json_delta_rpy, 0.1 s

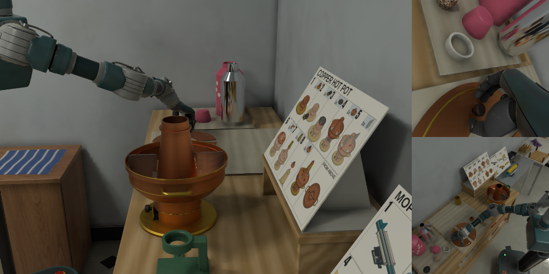R 687 -9 29, -2 -15 -99, 99 16 -5, 35, tips 15 22 124, 24 71 125, 7 71 125, -10 40 67, -21 39 59. Base. Camera -171 -1500 623, 51 79 -34, 84 -55 -1

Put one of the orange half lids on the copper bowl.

{"arm": {"grip": 0.31, "thumb": {"thumb_x": -0.2, "thumb_y": 4.2, "thumb_z": 0.0}, "index": {"index_x": -0.2, "index_y": -3.8, "index_z": 0.1}, "middle": {"middle_x": 0.0, "middle_y": -3.1, "middle_z": 0.0}}}
